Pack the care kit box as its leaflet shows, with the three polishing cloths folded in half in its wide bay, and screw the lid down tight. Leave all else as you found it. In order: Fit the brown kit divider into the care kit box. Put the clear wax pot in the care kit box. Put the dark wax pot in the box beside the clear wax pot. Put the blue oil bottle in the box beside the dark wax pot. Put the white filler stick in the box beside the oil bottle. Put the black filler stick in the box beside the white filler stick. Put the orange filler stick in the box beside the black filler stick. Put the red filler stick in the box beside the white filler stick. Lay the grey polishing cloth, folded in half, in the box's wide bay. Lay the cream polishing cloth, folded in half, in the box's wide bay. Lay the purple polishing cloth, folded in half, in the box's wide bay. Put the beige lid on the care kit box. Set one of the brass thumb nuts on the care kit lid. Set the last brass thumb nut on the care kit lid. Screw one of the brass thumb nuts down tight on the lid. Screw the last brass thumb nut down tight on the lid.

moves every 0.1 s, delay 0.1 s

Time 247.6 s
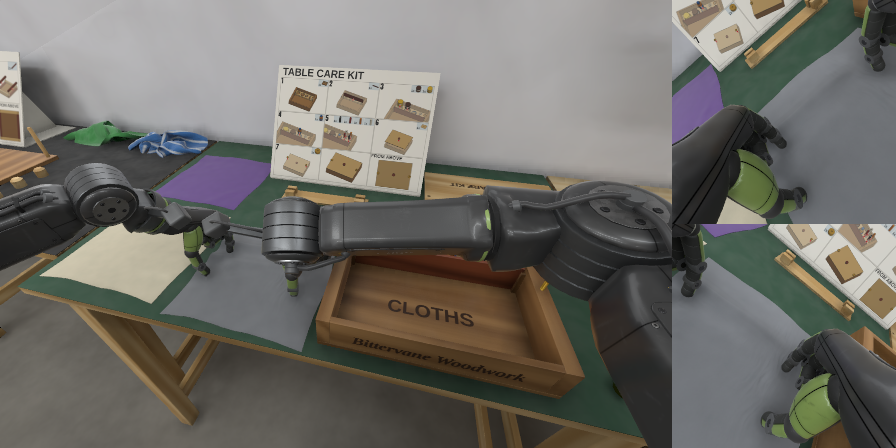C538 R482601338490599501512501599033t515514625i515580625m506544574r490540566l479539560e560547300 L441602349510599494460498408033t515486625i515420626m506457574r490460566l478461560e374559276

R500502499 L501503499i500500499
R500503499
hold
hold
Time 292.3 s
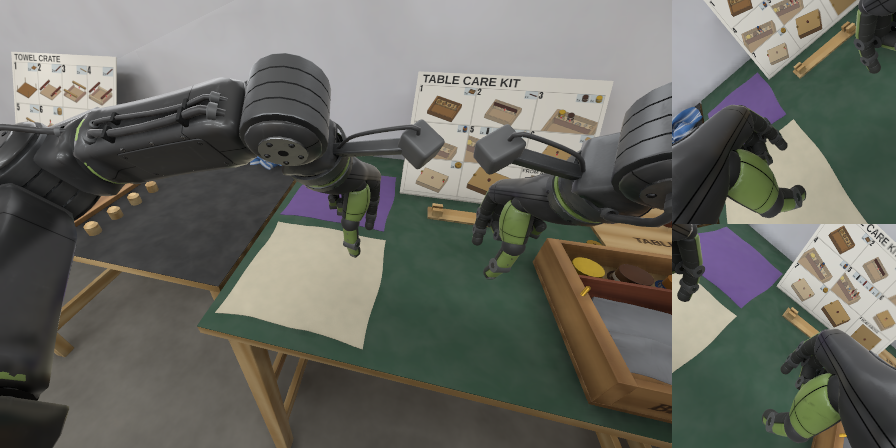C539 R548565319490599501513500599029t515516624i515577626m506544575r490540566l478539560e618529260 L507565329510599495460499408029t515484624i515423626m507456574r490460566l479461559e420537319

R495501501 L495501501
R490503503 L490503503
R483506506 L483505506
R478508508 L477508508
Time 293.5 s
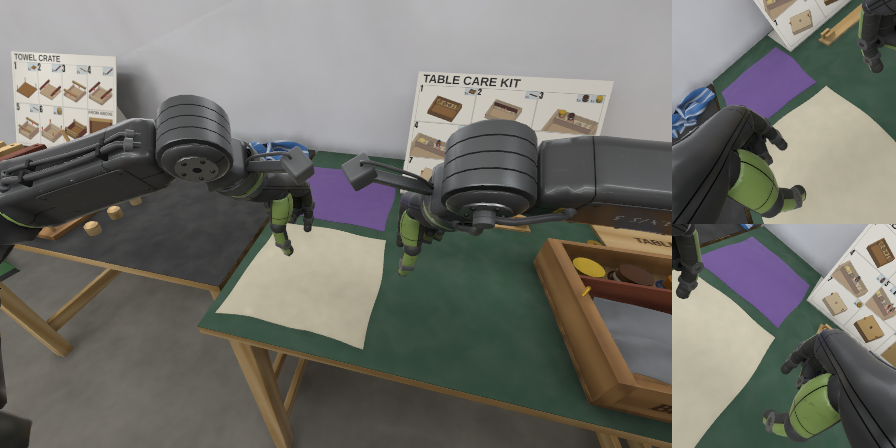C539 R522575329490599500513501599029t515516624i515577626m506544575r490540566l478539560e600529281 L481575339510599495460499408029t515484624i515423626m507456574r490460566l479461559e396548307

R475510509 L474510510
R475509509 L474509509e481503480
R477509508501501501500 L477508508
R481507507 L481506507
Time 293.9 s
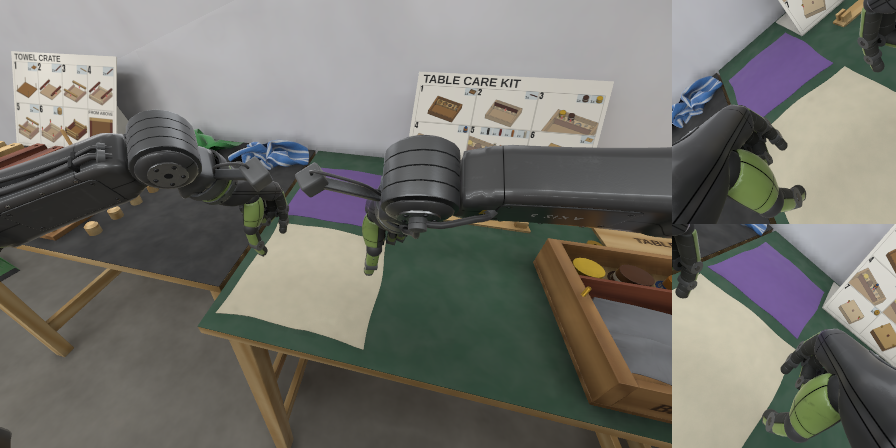C539 R511580334490599501513501599029t515516624i515577626m506544575r490540566l478539560e589529288 L470580344510599495460499408029t515484624i515423626m507456574r490460566l479461559e387551299

R487505504 L486505505
R492502502 L491502503
R497500501
L500499499
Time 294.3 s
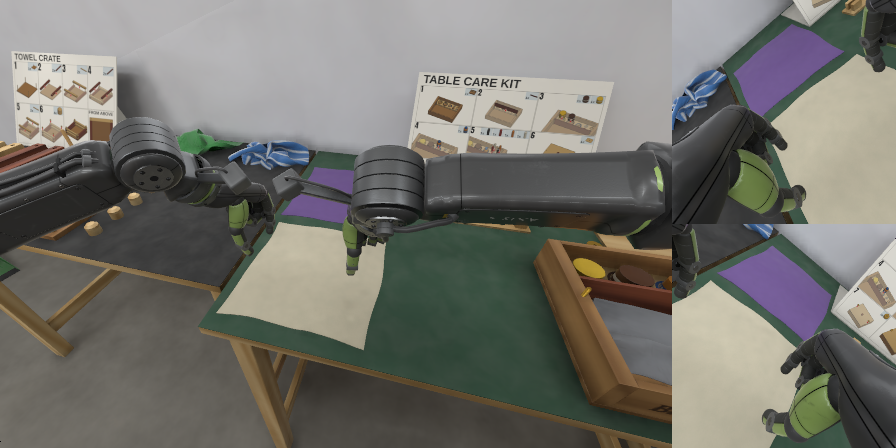C539 R506582336489599501514500599029t515516624i515577626m506544575r490540566l478539560e583531291 L464582346510599495460499408029t515484624i515423626m507456574r490460566l479461559e384553294

hold
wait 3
R502499498 L502499499
hold
hold
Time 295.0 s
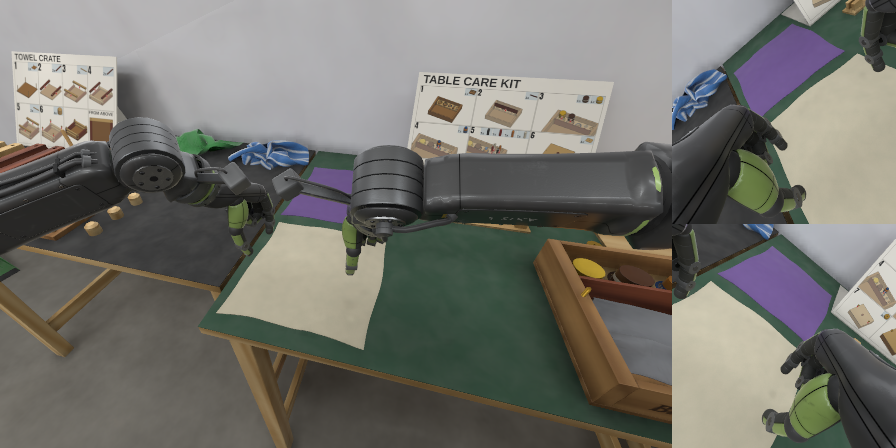C539 R506582336489599501513500599029t515516624i515577626m506544575r490540566l478539560e583531292 L464582346510599495460499408029t515484624i515423626m507456574r490460566l479461559e383553294

hold
R501501500 L500501499
R502504500 L500504501500499500500
R502508501500501500500 L500507503500497500500
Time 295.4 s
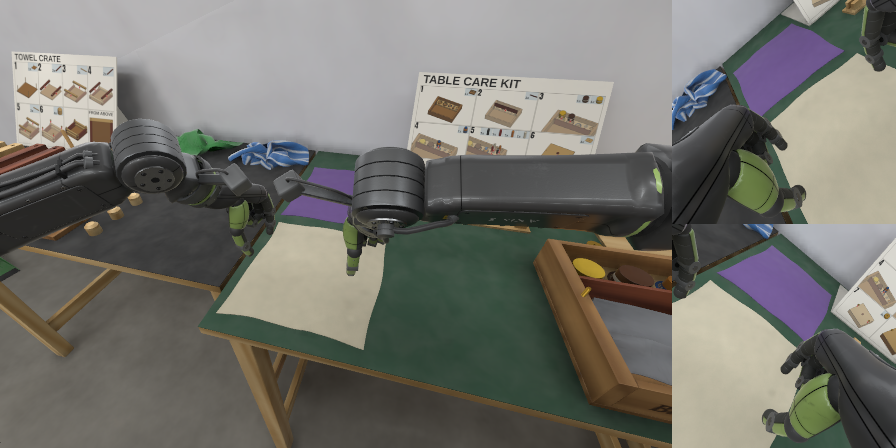C539 R506583336489599501514500599029t515516624i515577626m506544575r490540566l478539560e583531292 L464583346510599495460499408029t515484624i515423626m507456574r490460566l479461559e383553294

R503510502 L500509503500497500500
R503511502500502500500 L499510504501497501500
R502511502 L499510504501496501500
R502511502501501500500 L500510504500496500500
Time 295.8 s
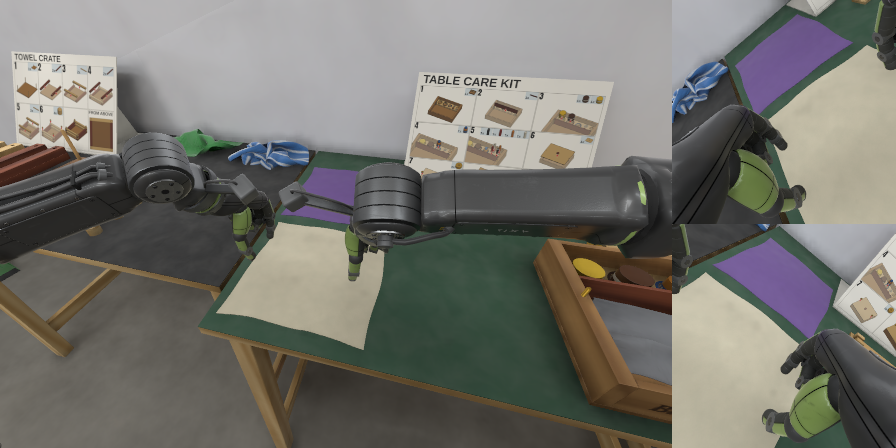C539 R507588337489599501516500599029t515516624i515577626m506544575r490540566l478539560e583533292 L464588349510599496465499406029t515484624i515423626m507456574r490460566l479461559e384554294

R503511502501502500500 L499510504500497500500
R503511502 L499511503500497500500
R502511501500501500500 L499511503500497500500
R501510500 L500510502
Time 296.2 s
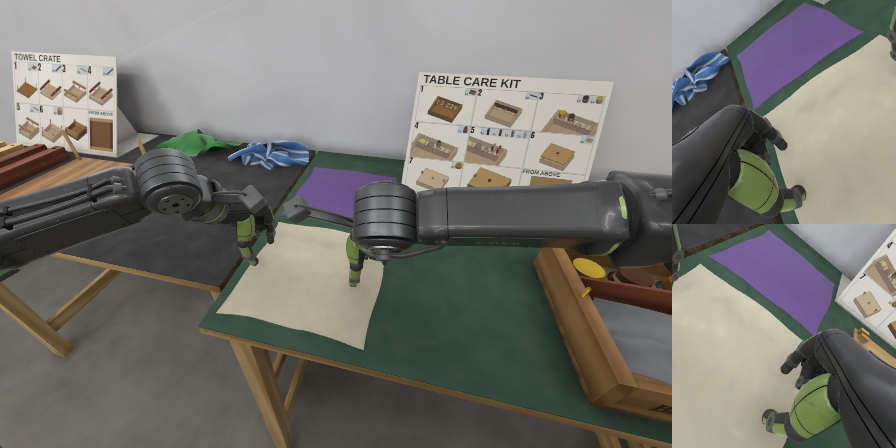C539 R508593339489599502518500598029t515516624i515577626m506544575r490540566l478539560e583536293 L463593350510599496470499405029t515484624i515423626m507456574r490460566l479461559e384556295

R501509500 L501510500
R501507499 L501507499
R501505499 L500504499
hold
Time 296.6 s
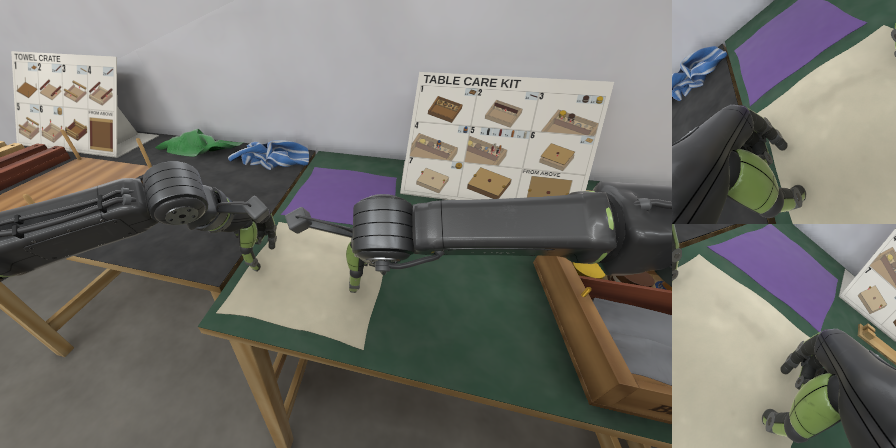C539 R508597339490599502518500598029t515516624i515577626m506544575r490540566l478539560e583538294 L463597351510599496471499404029t515484624i515423626m507456574r490460566l479461559e384557295

L501500499
L501499499
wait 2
R500500499 L501500499
R500501499 L501501499
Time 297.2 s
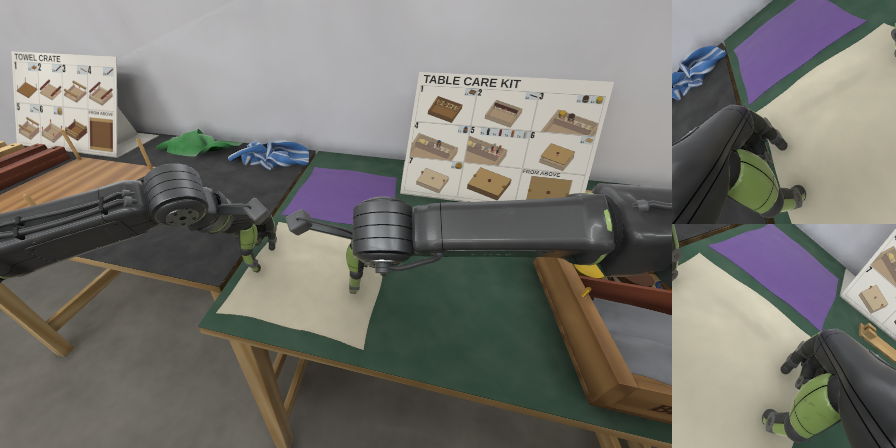C539 R508598339490599502518500598029t515516624i515577626m506544575r490540566l478539560e583539294 L463598351510599496471499404029t515484624i515423626m507456574r490460566l479461559e384557295

R500502499 L501502499
R501502499 L501502499
R501502499 L501502499
R501503499 L501502498
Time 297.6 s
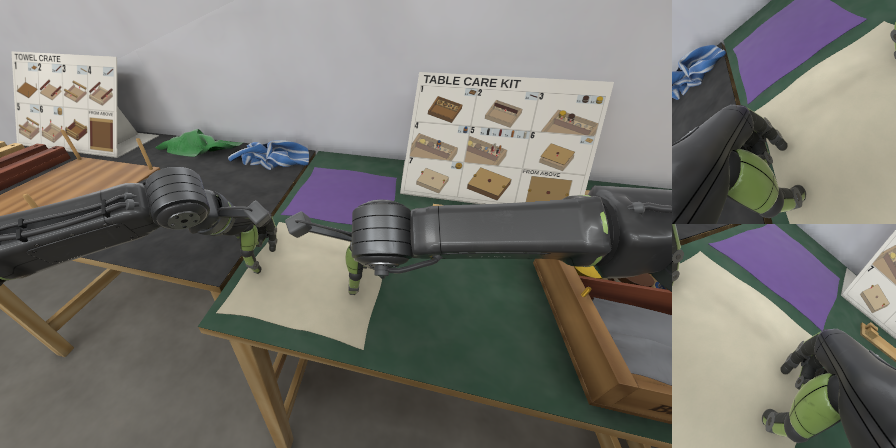C539 R508599339490599502518500598029t515516624i515577626m506544575r490540566l478539560e583539294 L463599351510599496471499404029t515484624i515423626m507456574r490460566l479461559e384558295

hold
L501503499
Li500500499
hold
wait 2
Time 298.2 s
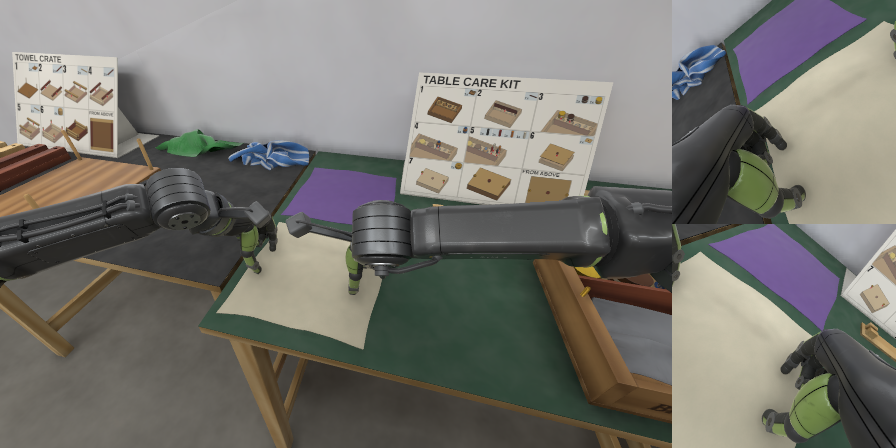C538 R508599340489599503518499598029t515516624i515577626m506544575r490540566l478539560e583540294 L463599352510599496471499404029t515484624i515423625m507456574r490460566l479461559e384558295

Ri499500500 Lt501500500
Rt500501501
L501502499i500500501
L501502499499499501500
R501503499
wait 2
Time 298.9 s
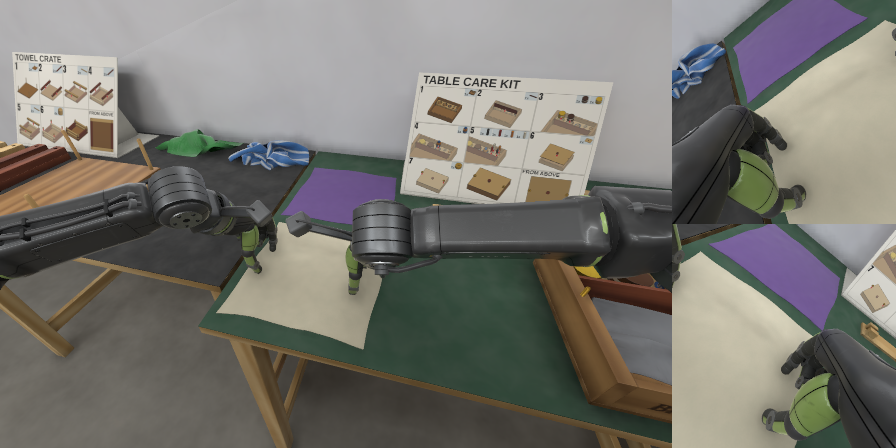C538 R508599340489599502518500598029t515517625i515577626m506544575r490540566l478539560e583540294 L464599352510599496472499404029t515484624i515423625m507456574r490460566l479461559e384558296

R501503499500500499500i501500500
hold
Rt500500499
hold
Rt500499499
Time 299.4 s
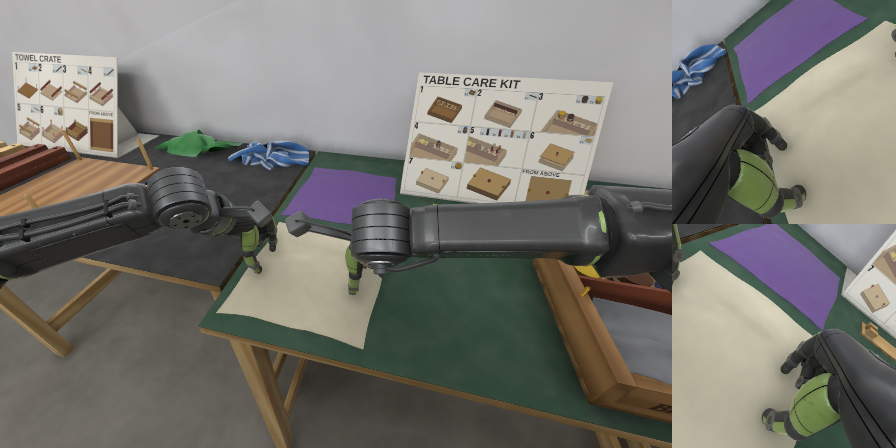C538 R508599339490599502518500598029t515517625i515577626m506544575r490540566l478539560e582540295 L464599352510599496472499404029t515484624i515423625m507456574r490460566l479461559e384558296

hold
L500502499500500500500
R501503499499500500500
L500503498
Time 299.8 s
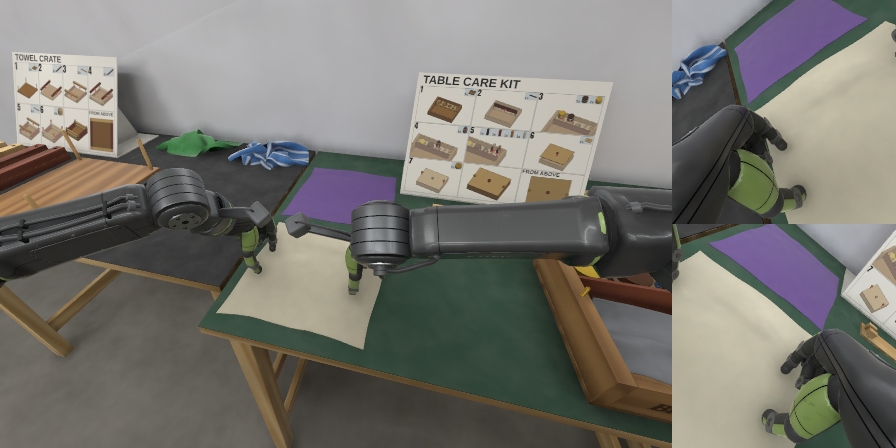C539 R508599340490599502518499598029t515516624i515577625m506544575r490540566l478539560e582540294 L463599352510599497472500404029t515484624i515423626m507456574r490460566l479461559e384558295

Ri499500500 Lt499500500
Li500499500
Rt499500501
R501502499
Rt500501501
hold
R501503499
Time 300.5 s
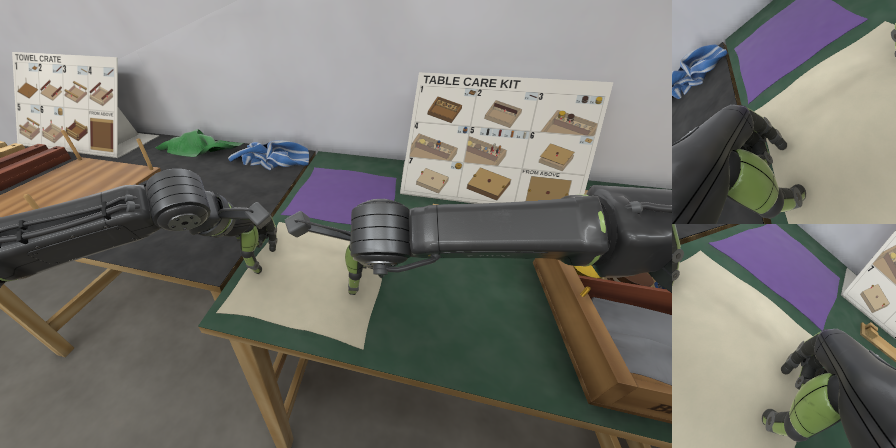C539 R508599340490599502518500598029t515516625i515577625m506544575r490540566l478539560e582540295 L463599351510599497472500404029t515483624i515423625m507456574r490460566l479461559e384558295

hold
R501503499499500500500
hold
R501502499i500499500
hold
R501503499t500499499 Li500500499
Lt499501501
hold
L501502499500501500500i500501500
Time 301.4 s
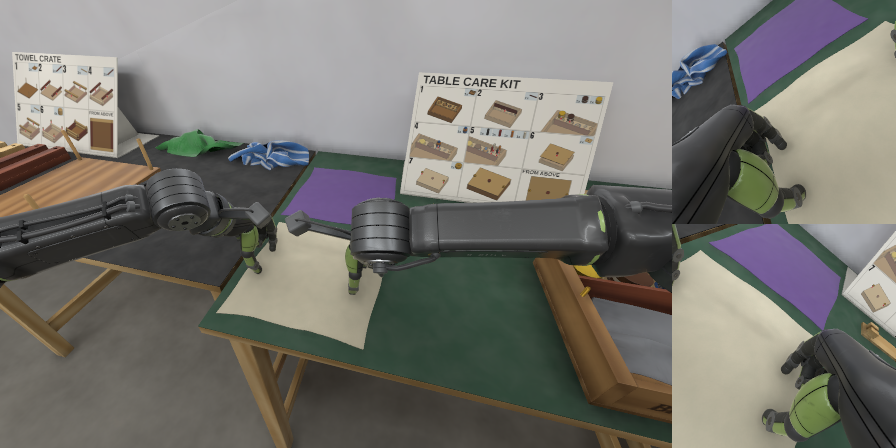C539 R508599340490599501518501598029t515516624i515577625m506544575r490540566l478539560e582540295 L463599351510599497472500404029t515483624i515422625m507456574r490460566l479461559e384558295

Lt499502500i500500501
L500503499
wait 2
R501503499 L500503499
R501504499
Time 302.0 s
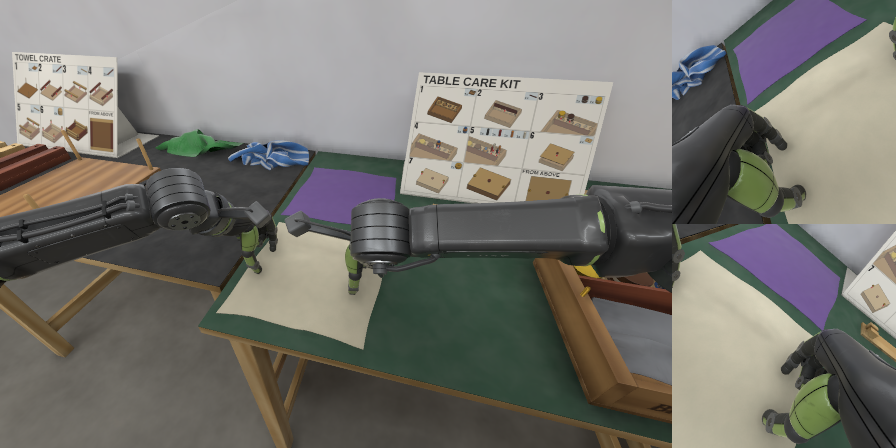C539 R508599340490599502518500598029t515516624i515577625m506544575r490540566l478539560e582540295 L464599351510599496471500404029t515483625i515423625m507456574r490460566l479461559e384558295

L500504499499500501500
hold
Rt500501500
Rt500501501 Lt499502499
Ri501500500
hold
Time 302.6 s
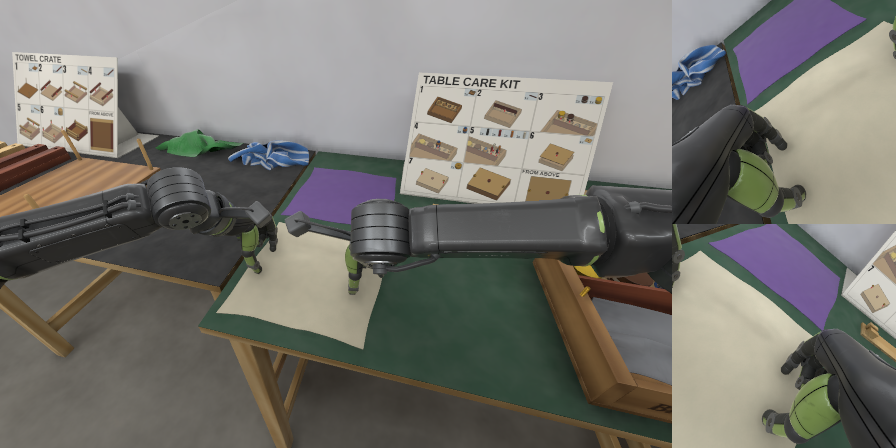C538 R508599340490599502518500598029t515516624i515577625m506544575r490540566l478539560e582540295 L464599352510599496471499404029t515484624i515423625m507456574r490460566l479461559e384558295

Lt499501500
Rt500501500
hold
R500504499500500500500 Lt500500501
Ri500500501
L500504499t500499501
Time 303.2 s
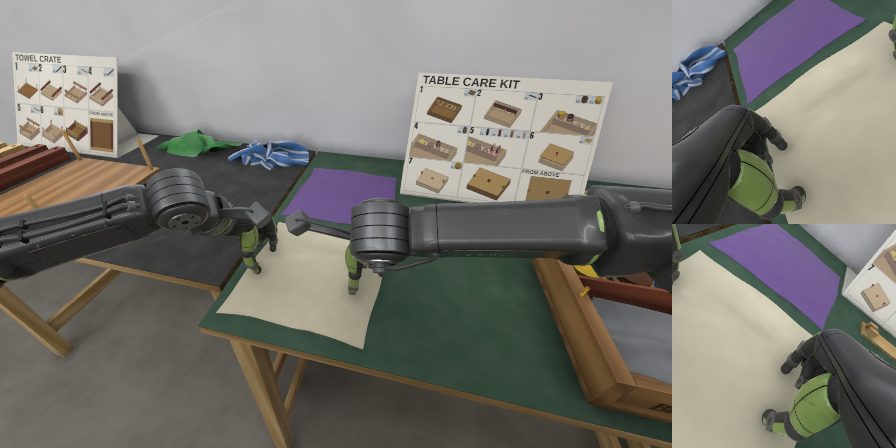C538 R508599340490599501519501598029t515516625i515577625m506544575r490540566l478539560e582540295 L463599352510599497471500404030t515484624i515423625m507456574r490460566l479461559e384558295

R501504499 L500505499500500500500
hold
hold
Li499500500
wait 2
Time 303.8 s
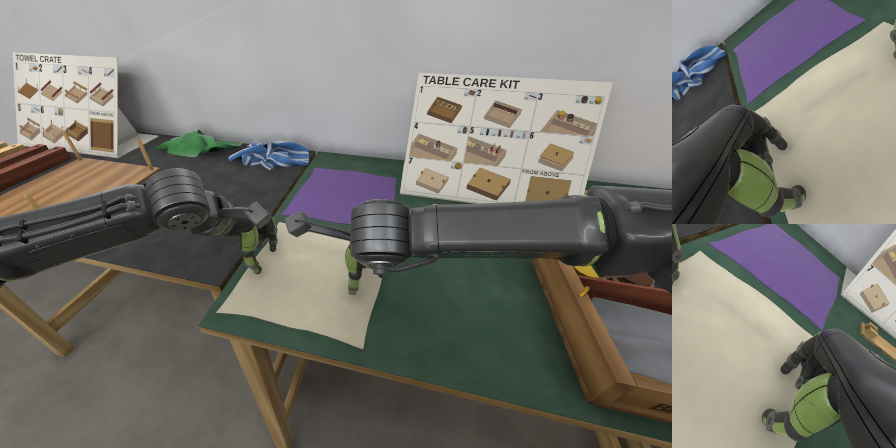C538 R508599340490599502518500598029t515517625i515577626m506544575r490540566l478539560e582540295 L463599352510599497471500404029t514484625i515423625m507456574r490460566l479461559e384558295

Rt500512500i500487500 L500504499t500488500i500512500
Rt500504499i500494499m500500499r500500499l501500499
Rt501510498i501489498m500500497r500500497l501500498 Lt501497499i501505499
R501504498t501512497i502484496l501500497 Lt501488498i501508498m500500499r500500499l500500499
R500504498m500500497r500500497 L501504500t501483497i501511498m500500497r500500497l500500497
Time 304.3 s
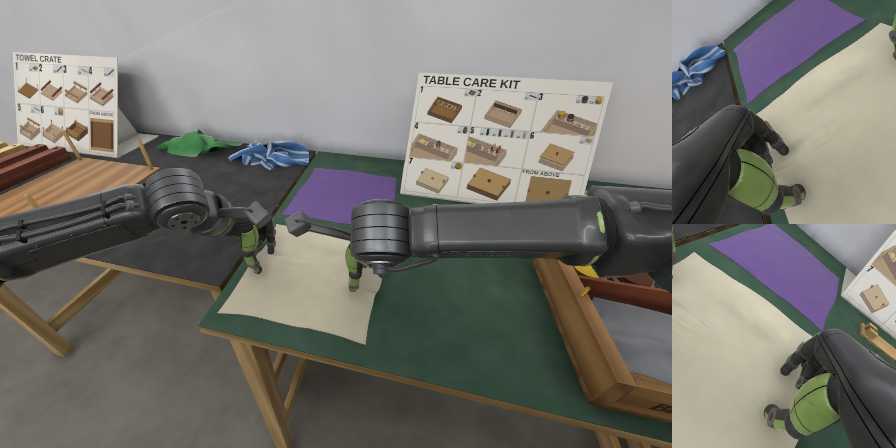C538 R508599340490599502518500598021t515523624i515574625m506544573r490541565l479539559e582540295 L463599351510599496471499404024t515483625i515430625m507456574r490460566l479461559e384558295

Rt500508499m500500497r500500497l501500497 L501503500t501482497i501511498l501500497
Ri500493499m500500497r500500497 L501503501500500500500m500500497r500500497
R501504500m500500497r500500497l501500498 L501502501t501488498i501504499m500500497r500500497l501499498
Rt501503500i500497500m500500497r500500497l500500498 L501502500m500500497l500500498
